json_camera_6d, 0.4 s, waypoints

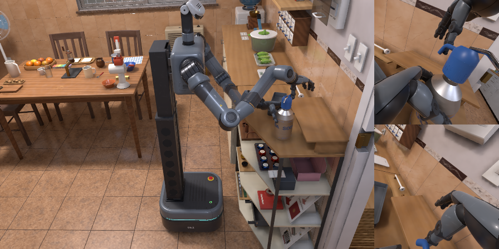R 600 -173 1606, 29 71 64, 83 -52 21, 83, tips 16 1 126, 28 98 126, 6 103 125, -18 102 121. L 525 -39 1636, 48 80 -36, -86 34 -39, 92, tips 16 10 123, 29 -102 125, 6 -96 126, -17 -96 122. Base. Camera 1036, -6 -83 -56
{"right": {"position": [0.600, -0.173, 1.606], "rotation": [-0.481, -0.469, 0.741, 0.828, -0.521, 0.208], "gripper": 0.083, "thumb": [0.016, 0.001, 0.126], "index": [0.028, 0.098, 0.126], "middle": [0.006, 0.103, 0.125], "ring": [-0.018, 0.102, 0.121]}, "left": {"position": [0.525, -0.039, 1.636], "rotation": [0.194, -0.493, -0.848, -0.856, 0.337, -0.392], "gripper": 0.092, "thumb": [0.016, 0.010, 0.123], "index": [0.029, -0.102, 0.125], "middle": [0.006, -0.096, 0.126], "ring": [-0.017, -0.096, 0.122]}, "base": [0.000, 0.000, 0.000]}

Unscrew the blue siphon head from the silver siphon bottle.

{"right": {"position": [0.601, -0.174, 1.606], "rotation": [-0.481, -0.470, 0.741, 0.828, -0.521, 0.207], "gripper": 0.092, "thumb": [0.017, -0.008, 0.124], "index": [0.028, 0.100, 0.125], "middle": [0.006, 0.101, 0.125], "ring": [-0.018, 0.101, 0.121]}, "left": {"position": [0.526, -0.038, 1.636], "rotation": [0.199, -0.495, -0.846, -0.858, 0.329, -0.395], "gripper": 0.078, "thumb": [0.020, -0.027, 0.126], "index": [0.028, -0.080, 0.128], "middle": [0.005, -0.088, 0.125], "ring": [-0.017, -0.095, 0.122]}, "base": [0.000, 0.000, 0.000]}
